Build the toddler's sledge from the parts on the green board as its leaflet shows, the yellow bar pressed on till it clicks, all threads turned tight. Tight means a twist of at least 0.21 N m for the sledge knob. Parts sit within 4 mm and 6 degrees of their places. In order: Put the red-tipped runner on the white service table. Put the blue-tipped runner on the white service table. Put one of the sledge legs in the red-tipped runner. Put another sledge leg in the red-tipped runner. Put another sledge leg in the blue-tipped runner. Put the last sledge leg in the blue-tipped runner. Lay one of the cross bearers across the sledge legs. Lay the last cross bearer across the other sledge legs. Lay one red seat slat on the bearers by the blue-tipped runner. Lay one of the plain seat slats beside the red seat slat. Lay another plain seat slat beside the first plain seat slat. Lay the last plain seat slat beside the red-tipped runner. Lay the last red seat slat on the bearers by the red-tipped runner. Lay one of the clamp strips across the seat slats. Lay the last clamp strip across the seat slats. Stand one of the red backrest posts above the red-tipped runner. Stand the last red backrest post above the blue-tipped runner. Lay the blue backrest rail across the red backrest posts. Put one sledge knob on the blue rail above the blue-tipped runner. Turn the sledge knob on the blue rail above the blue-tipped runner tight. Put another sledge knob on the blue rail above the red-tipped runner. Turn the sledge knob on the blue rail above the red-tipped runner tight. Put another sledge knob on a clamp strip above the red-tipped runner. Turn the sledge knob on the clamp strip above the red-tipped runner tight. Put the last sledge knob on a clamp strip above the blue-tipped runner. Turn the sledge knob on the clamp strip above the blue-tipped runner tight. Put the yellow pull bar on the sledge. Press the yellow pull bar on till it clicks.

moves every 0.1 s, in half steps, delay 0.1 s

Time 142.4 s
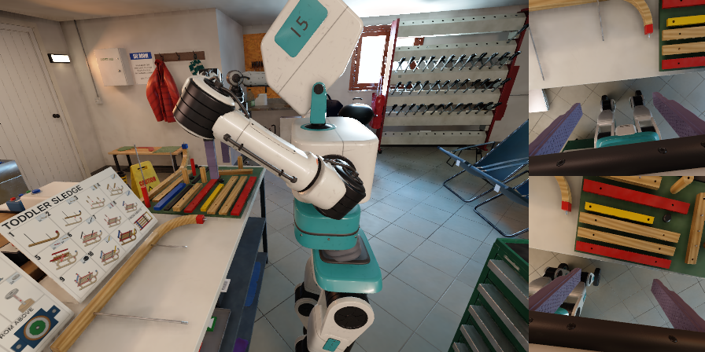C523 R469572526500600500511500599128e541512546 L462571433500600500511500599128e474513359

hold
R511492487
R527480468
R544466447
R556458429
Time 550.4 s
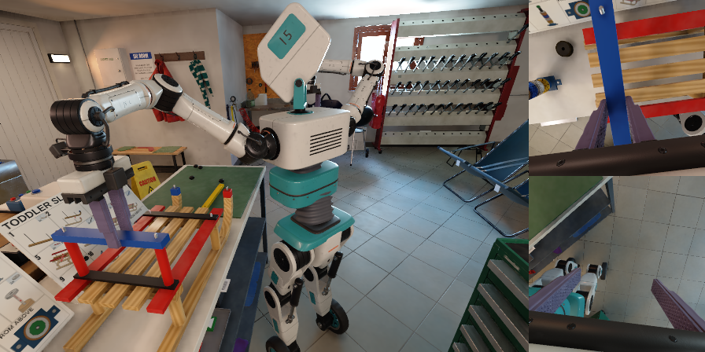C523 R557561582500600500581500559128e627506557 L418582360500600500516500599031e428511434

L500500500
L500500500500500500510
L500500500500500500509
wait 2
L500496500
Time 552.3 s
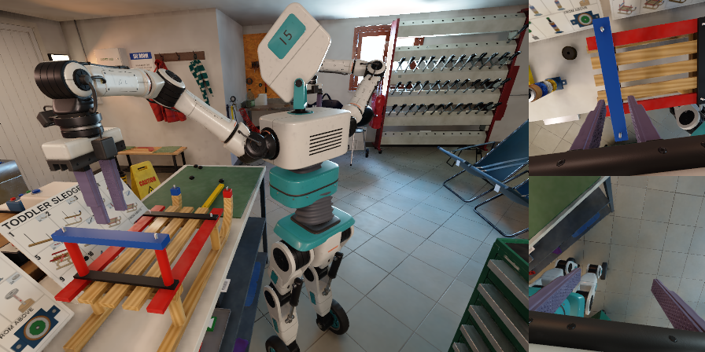C523 R561561581500600500583500556128e631506553 L414567364500600500519500598040e429508440

R502500499 L499500502 B500500448
B500500440
R502500499 B500500434
B500500429
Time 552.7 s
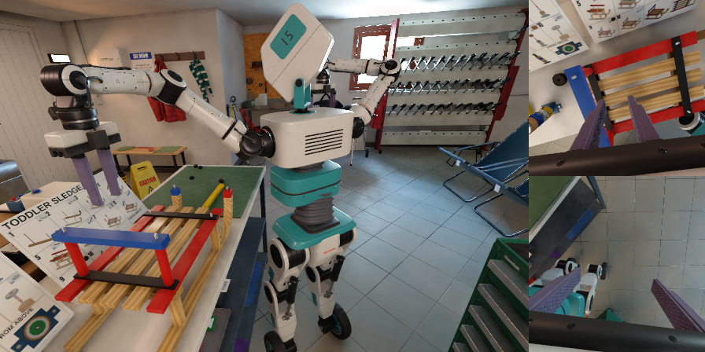C523 R577561577500600500590500543128e641506541 L400567384500600500533500594040e425508455

L501500502 B500500426
B500500426
B500500428
B500500432
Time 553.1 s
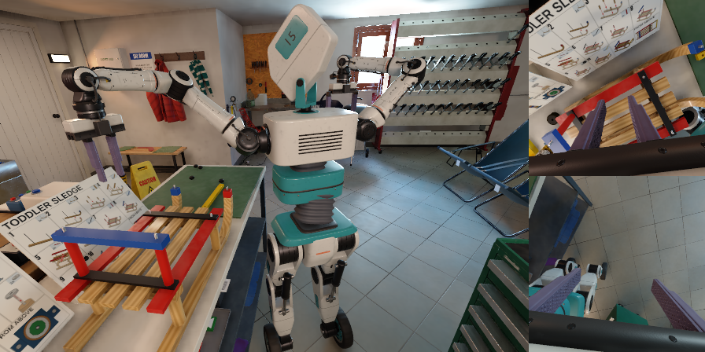C523 R602561566500600500598500519128e656506511 L382567424500600499556500583040e425508489

B500500438
B500500446
L499500499 B500500455
B500500466
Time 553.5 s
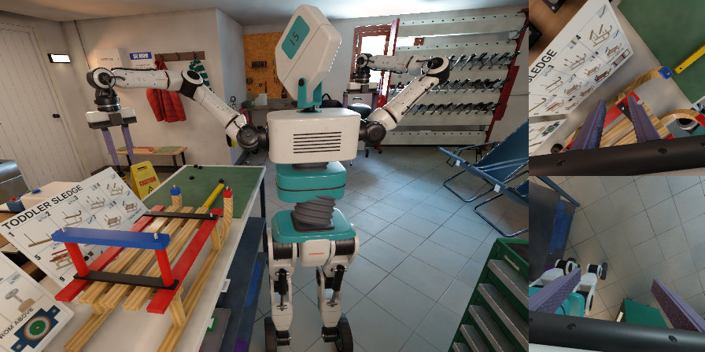C523 R617561555500600500600500503128e661506494 L376567451500600499569500572040e428508505

R499500502 L500500497 B500500478
B500500490
L500500497
hold
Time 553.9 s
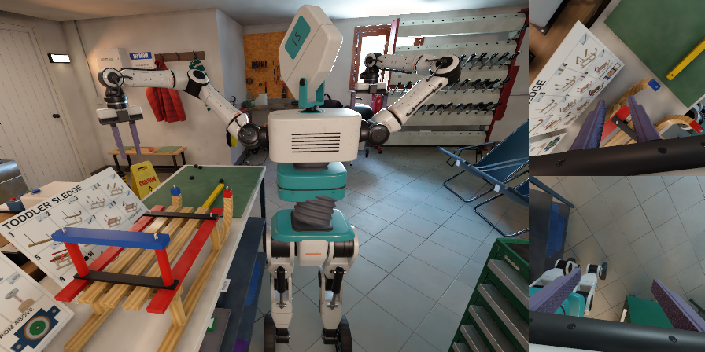C523 R623561549500600500600500495128e662506486 L375567464500600499574500567040e431508514

hold
hold
L502516530500496500500
L504534561500492500500
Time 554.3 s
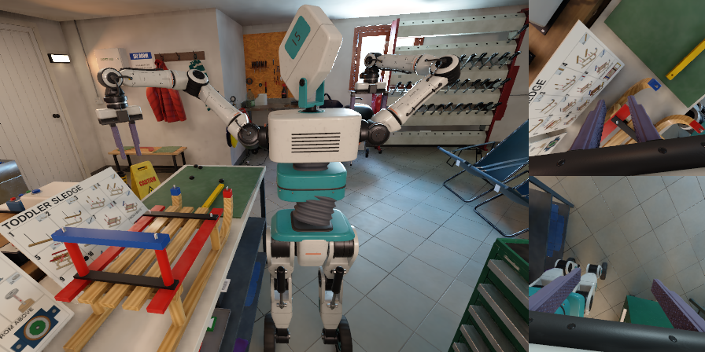C523 R623561549500600500600500495128e662506486 L375567463500600500574500567040e431508513

L503546588500488500500
L505556605500486500500
L506560610500486500500e536528575
L508560612500486500500e537526566
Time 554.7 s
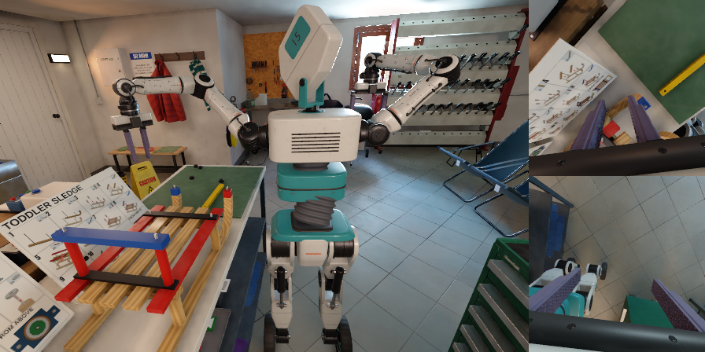C523 R623561549500600500600500495128e662506486 L376577481500600499568501573040e435513528

L506560613501484498500
L505560612503484500500
L506560610502486501500
L508560612502486501500
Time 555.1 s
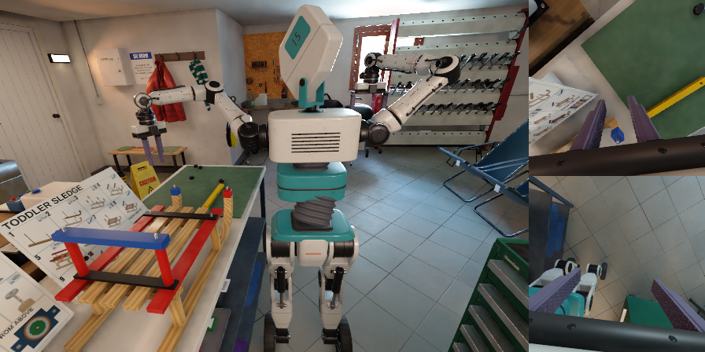C523 R623561549500600500600500495128e662506486 L378591506500600499559501581040e444521543

L508560612503486500500e531536539
L505560612501486498500e528534532
L505560612500484500500
L506560610502484501500
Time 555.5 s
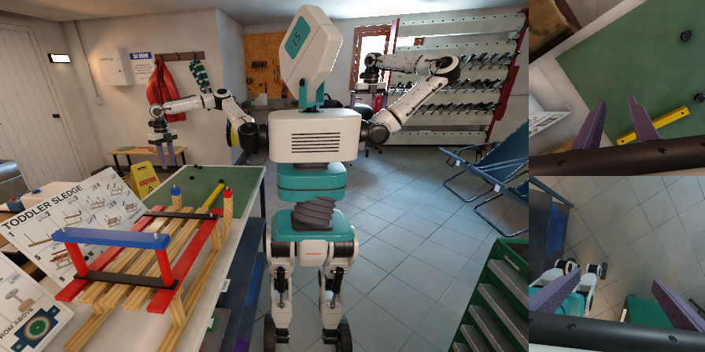C523 R623561549500600500600500495128e662506486 L379604531500600499549501587040e451530552

L506558610503486500500
L506558610503486500500e509542517
L505560612502486501500e505542514
L505560612502484501500e500546510
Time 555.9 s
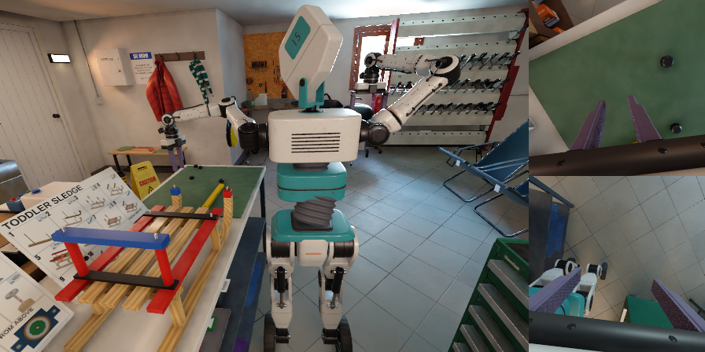C523 R623561549500600500600500495128e662506486 L381618556501600499539501592040e455541558

L504560609502484501500e491552506
L504558606502486501500e483554499
L503546588502488501500e479544494
L501532564504492501500e478532493
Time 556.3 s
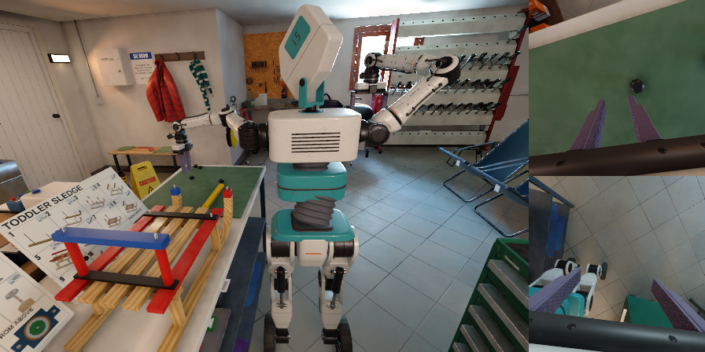C523 R623561549500600500600500495128e662506486 L383633583500600498527502596040e452555559

L500516533504496501500e491514496
hold
hold
hold
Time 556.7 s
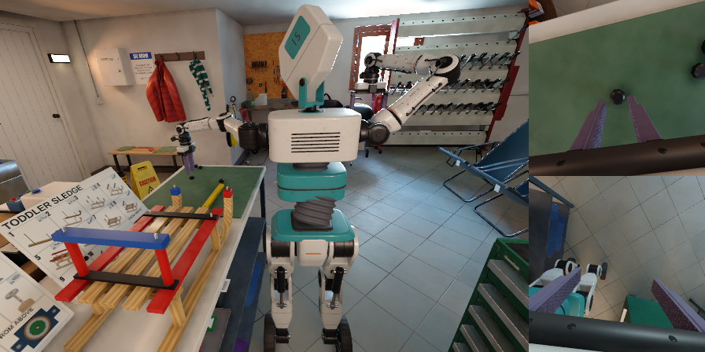C523 R623561549500600500600500495128e662506486 L383636589500600499524501597040e450557558

hold
hold
L497498500
hold
hold
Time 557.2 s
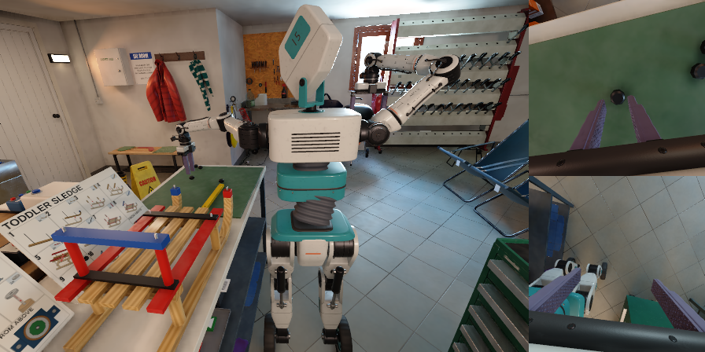C523 R623561549500600500600500495128e662506486 L383636589500600500524500597040e450557558

hold
L499518502
L499536502
L499538502
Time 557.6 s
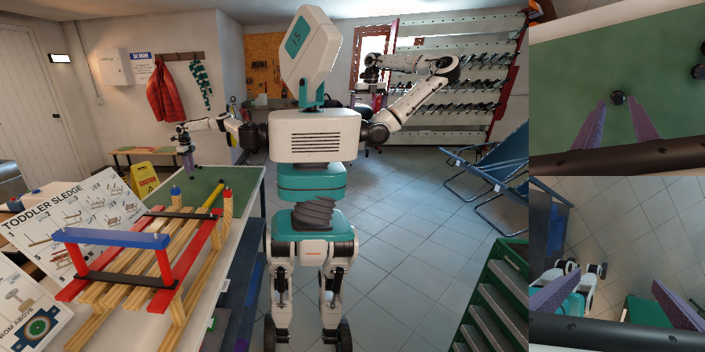C523 R623561549500600500600500495128e662506486 L383637589500600500524500597040e450558558

L499530502500502500500
L500526500
L500526500
L500516500
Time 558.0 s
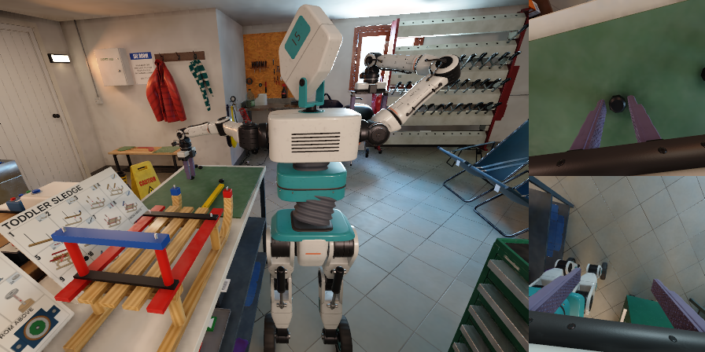C523 R623561549500600500600500495128e662506486 L382645590500600500525500597040e448563557

hold
hold
L502500501500500500460
hold
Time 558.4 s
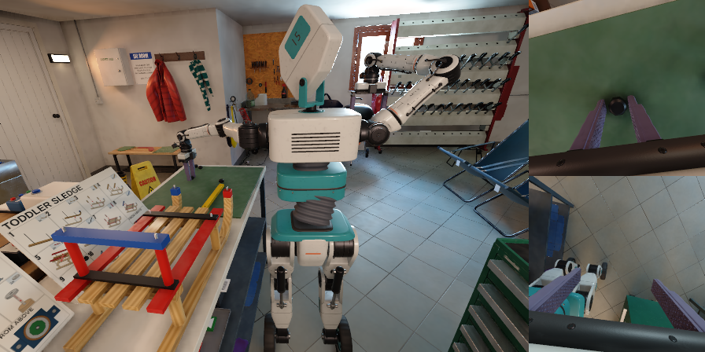C523 R623561549500600500600500495128e662506486 L382647590500600500525500597040e448564557

L500500500
hold
hold
hold
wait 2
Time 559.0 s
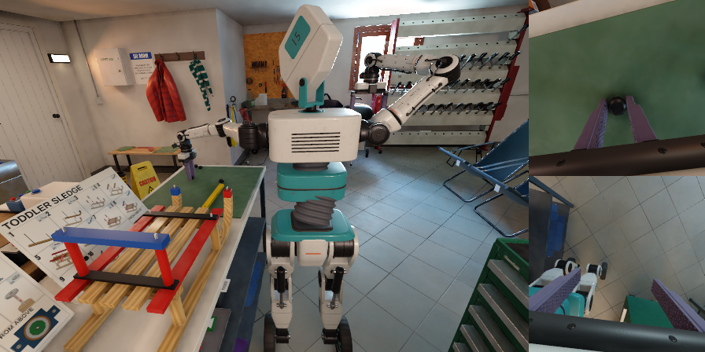C523 R623561549500600500600500495128e662506486 L383647590500600500525500597029e448564557

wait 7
L501502498
hold
hold
hold
L502478501
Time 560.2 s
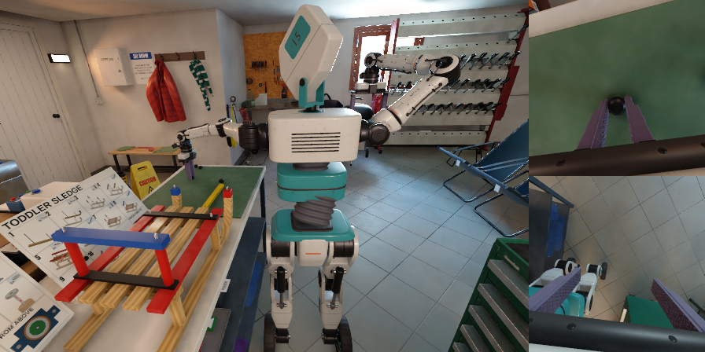C523 R623561549500600500600500495128e662506486 L383647589500600500525500597029e448564557

L502454501
L500446500e505466504
Re500500500 L500454500e502468501
L500474500
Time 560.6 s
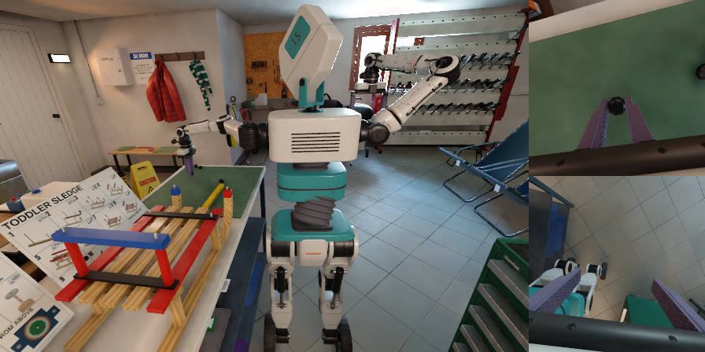C523 R623561549500600500600500495128e662506486 L383639590500600500525500597029e450559558

hold
hold
hold
L493486482500482500500
